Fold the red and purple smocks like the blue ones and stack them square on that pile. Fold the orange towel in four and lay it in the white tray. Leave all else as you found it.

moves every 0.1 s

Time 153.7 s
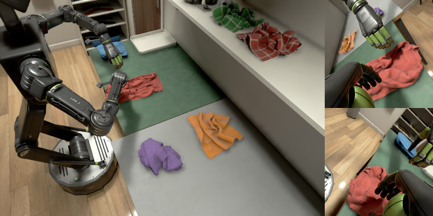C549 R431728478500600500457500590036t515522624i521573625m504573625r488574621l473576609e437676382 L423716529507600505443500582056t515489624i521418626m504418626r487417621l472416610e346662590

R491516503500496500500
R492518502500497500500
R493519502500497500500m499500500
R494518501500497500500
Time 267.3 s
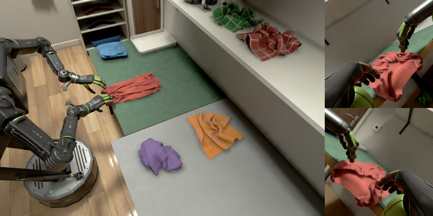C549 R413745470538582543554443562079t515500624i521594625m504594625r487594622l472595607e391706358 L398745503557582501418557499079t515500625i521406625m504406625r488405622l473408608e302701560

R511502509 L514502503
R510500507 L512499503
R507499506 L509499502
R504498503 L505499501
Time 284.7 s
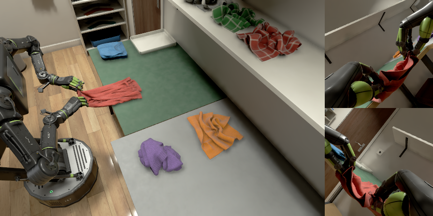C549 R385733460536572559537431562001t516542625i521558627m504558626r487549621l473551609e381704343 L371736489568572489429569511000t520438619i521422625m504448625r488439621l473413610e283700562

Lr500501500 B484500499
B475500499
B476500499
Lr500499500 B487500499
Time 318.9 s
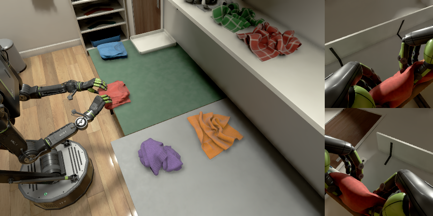C549 R415744480550547573527412538005t517532626i526552626m506552627r487548622l472549609e330743385 L406744499588547492453588504030t515477625i521431625m504433626r487431621l472431609e279743492

Lt500495500i500504500m500506500r500505500l500505500
Lt500494499i500504500m500506499r500505500l500505500
Lt500494499i500504500m500506499r500505500l500505500
Lt499494499i500505500m500506499r500505500l500505500
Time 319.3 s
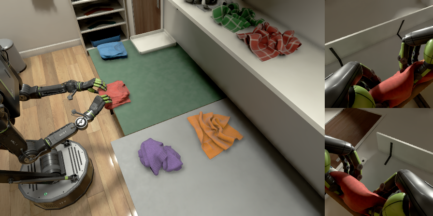C549 R415744480550547573527412538005t517532626i526552626m506552627r487548622l472549609e330743385 L406744499588547492453588504021t516474624i521436625m504438626r487438621l472438609e279743492

Lt499495500i500505500m500506500r500505500l500505500
Lt499495500i500505500m500506500r500505500l500505500
Lt500497500i500506500m500507499r500505500l500505500
Lt500498500i500506500m500508499r500505500l500505500
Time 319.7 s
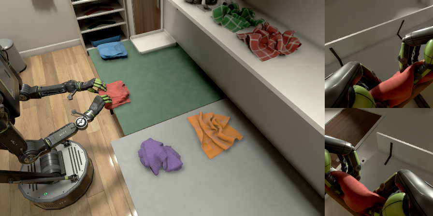C549 R415744480550547573527412538005t517532626i526552626m506552627r487548622l472549609e330743385 L406744499588547492453588504016t515473625i521440626m504443627r487444622l472444609e279743493

Li500507499m500508498r500505500l501505500
Li500508499m500508498r500506500l501506500
L500500501t499497499i500508499m500503498r500506500
Li500507499
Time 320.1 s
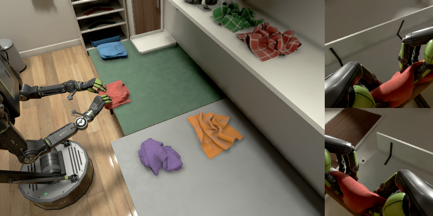C549 R415744480550547573527412538005t517532626i526552626m506552627r487548622l472549609e330743385 L406744499588547492453588504014t516476626i521446626m503447627r487450622l473451609e279743493

Lt499491498m501504498
Lt500482496i499507497m501506498
Lt501473493i499511495m501508497
Rt501533487 Lt502467489i499515493m501510495
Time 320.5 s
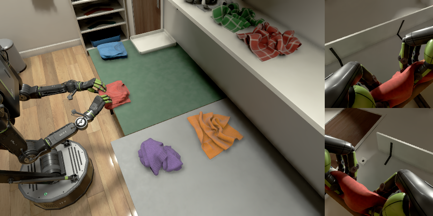C549 R415744480550547573527412538005t517532626i526552626m506552627r487548622l472549609e330743385 L406744500588547492453588504011t516473625i521447626m504447626r487451623l473451609e279743493

hold
Lt502469489i497516493
Ri493483493 Lm500511495
hold
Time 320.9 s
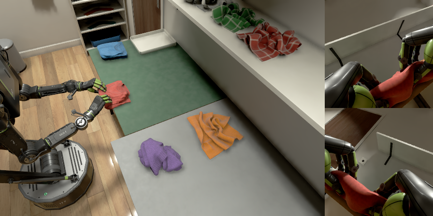C549 R415744480550547573527412538005t517532626i526552626m506552627r487548622l472549609e330743385 L406744499588547492453588504008t516470625i519447626m504447626r487450623l473451609e279743493

Lt502470489i501517493
Li502518493m501511495
hold
Lt501469489m501512495
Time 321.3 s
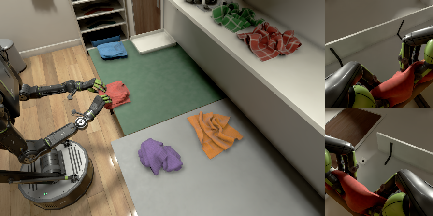C549 R415744480550547573527412538005t517531626i525552626m506552627r487548622l472549609e330743385 L406744500588547492453588504008t517471625i523448626m503448627r487451623l473451609e279743493

Lt501469488
R501497500499500500500 L501497500t501468488
R501490501497500501500 L501491500500500503500i496518492m502512494
R502483502496500503500 L503484500501500505500
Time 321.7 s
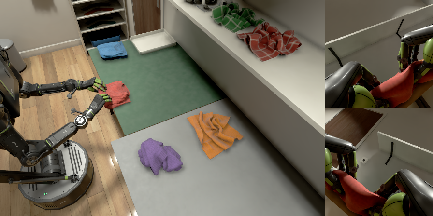C549 R415741480550550571528413541005t517531626i525551626m506552627r487548622l472549609e334742381 L406742500586550493450587505007t517471625i523448626m502449627r487451623l473451609e279742498

R503479503496500503500r500499500 L504479501500500505500r501502499e505476587
R504479502496500503500e566470463 L503479502500500506500e514464590
R505478502495500504500e564464473 L503480504501500508500e521458574
R507475502493500505500e561459483 L506477505501500509500e527456559
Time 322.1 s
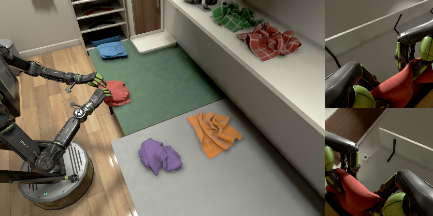C549 R417732481547557567533418547005t517531626i525551626m506551627r487547622l472549609e361730365 L409732500581558493442582505007t517471625i523448626m502449627r487452622l473451609e284729533

R510474503492500505500e555457492 L509475506501500509500e529456546
R513474505492500505500 L512475507501500509500
R515474506492500506500 L514475508501500510500
R516474507492500506500 L516473509501500510500
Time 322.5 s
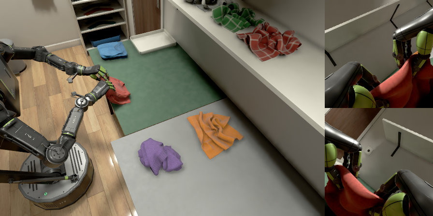C549 R423722484542569560540427556005t517531626i525551626m506551627r487547622l472549609e383712365 L414722503572569494431573506007t517471625i523448626m502449627r488452622l473451609e297710549

R517473508492500505500t502534486 L517473508501500509500
R516472508492500505500 L516473508501500509500
R515471507492500505500 L515472508501500510500
R515471507492500506500 L515471508501500510500
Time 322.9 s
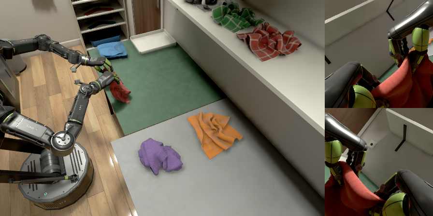C549 R430711487536579551545438564005t517531626i525551626m506551627r487547622l472549609e395695370 L421711507562579495422562507007t518471625i523448626m502449627r488452622l473451609e309693555

R514471506492500506500 L514470506501500510500
R510470505493500505500 L511470505500499509500
R507470504494500504500e511464511 L508470504500499507500e514464501
R505469502495500503500 L505469503501500506500
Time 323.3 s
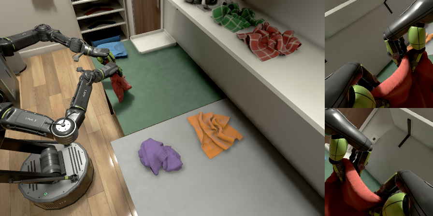C549 R435699489530586542549449570005t517531626i525551626m506551627r487547622l472549609e401679375 L426699509551586496415551507007t518471625i523448626m502449627r488452622l473451609e316676556

R503469501496500502500 L503469502501500504500
R502472501497500502500 L502472501500500503500
R501477501 L501477500500500502500
R500482500499500501500 L500483500
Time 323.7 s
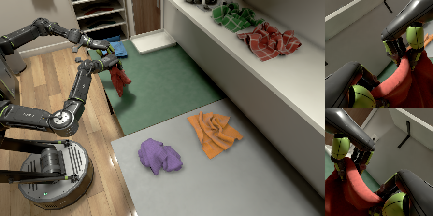C549 R435689489527588539551453572005t517531626i525551626m506551627r487547622l472549609e403670377 L426689509547588496412548508007t518471625i523448626m502450627r488452622l473451609e319667556

R500488499 L500489500500500501500
hold
R500497500
hold
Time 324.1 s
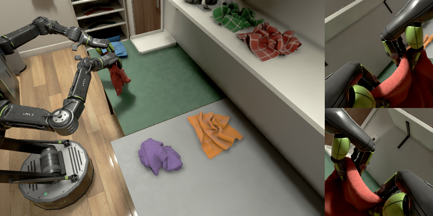C549 R435687489527589538551454572005t517531626i525551626m506551627r487547622l472549609e403668377 L426687509546588496412547508007t518471625i523448626m502450627r488452622l473451609e319665556

hold
hold
hold
hold
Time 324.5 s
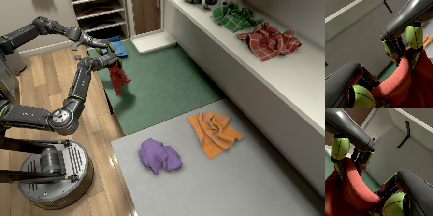C549 R435687489527589538551454572005t517531626i525551626m506551627r487547622l472549609e403668377 L426687509546588496412547508007t518471625i523448626m502450627r488452622l473451609e319665556

hold
hold
hold
hold
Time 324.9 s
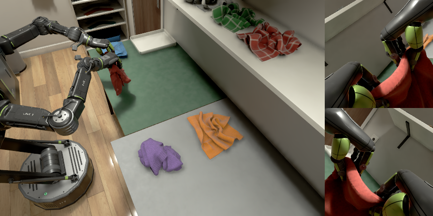C549 R435687489527589538551454572005t517531626i525551626m506551627r487547622l472549609e403668377 L426687509546588496412547508007t518471625i523448626m502450627r488452622l473451609e319665556

hold
hold
hold
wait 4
B500501500
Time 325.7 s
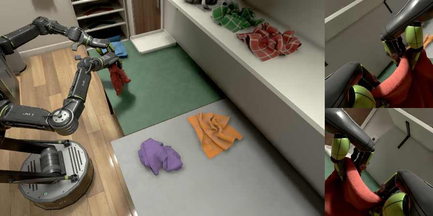C549 R435687489527589538551454572005t517531626i525551626m506551627r487547622l472549609e403668377 L426687509546588496412547508007t518471625i523448626m502450627r488452622l473451609e319665556

B502505500
L499499501 B505514500
B508523500
B512532500
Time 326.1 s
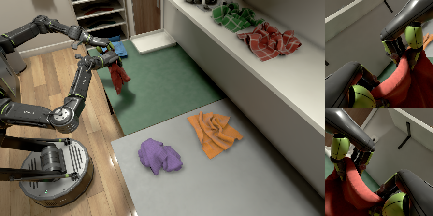C549 R435686494527588538551453572005t517531626i525551626m506551627r487547622l472549609e402668384 L426686513546589496412547508007t518471625i523448626m502450627r488452622l473451609e319665561

B515540500
B517548500
B518553501
B520557501
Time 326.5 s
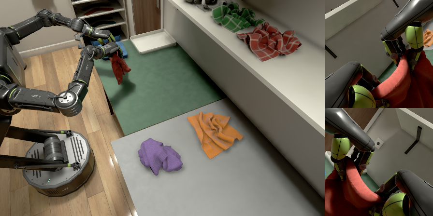C549 R433687517527589538551454572005t517531626i525551626m506551627r487547622l472549609e400668405 L424687536546589496412546508007t518471625i523448626m502450627r488452622l473451609e316665583

B522560500
B523562500
B523563500
B522562500
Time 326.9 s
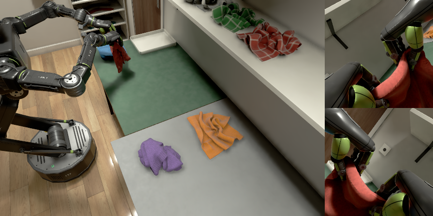C549 R430687546527589538551454573005t517531626i525551626m506551627r487547622l472549609e398668434 L421687565546589496412547508007t518471625i523448626m502450627r488452622l473451609e314665612

B522560500
B520556500
B518552500
B516546500
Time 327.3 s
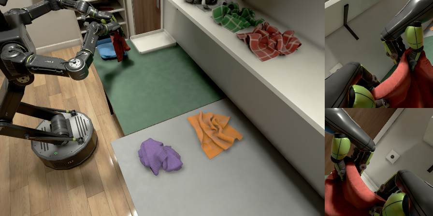C549 R427687573527589538551454573005t517531626i525551626m506551627r487547622l472549609e395668461 L418687593546588496412547508007t518471625i523448626m502450627r488452622l473451609e311665639

B514538501
B511530501
B508522500
B505513499
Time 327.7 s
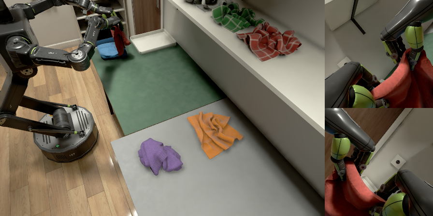C549 R426687588527589538551454573005t517531626i525551626m506551627r487547622l472549609e394668475 L417687608546588496412547507007t518471625i523448626m502450627r488452622l473451609e310665653

hold
hold
hold
hold
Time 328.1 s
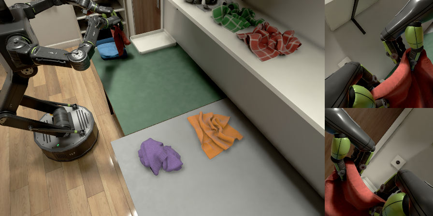C549 R426686588527588538551453572005t517531626i525551626m506551627r487547622l472549609e394668476 L417687607546588496412547508007t518471625i523448626m502450627r488452622l473451609e310665655

hold
hold
hold
hold
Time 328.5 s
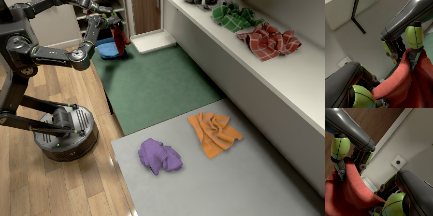C549 R426687589527589538551454573005t517531626i525551626m506551627r487547622l472549609e394668477 L417687608546588496412547508007t518471625i523448626m502450627r488452622l473451609e310665655

L499499499
R499499499
L499499500
hold
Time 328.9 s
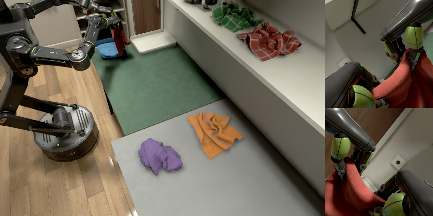C549 R426687589527589538551453573005t517531626i525551626m506551627r487547622l472549609e394668477 L417687608546588496412547508007t518471625i523448626m502450627r488452622l473451609e310665655

hold
hold
hold
hold
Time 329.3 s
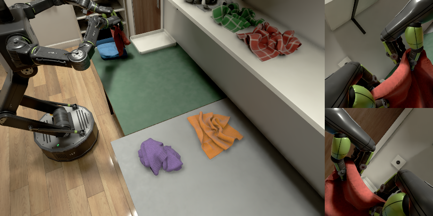C549 R426687589527589538551454573005t517531626i525551626m506551627r487547622l472549609e394668477 L417687608546588496412547508007t518471625i523448626m502450627r488452622l473451609e310665655

hold
hold
hold
hold
hold
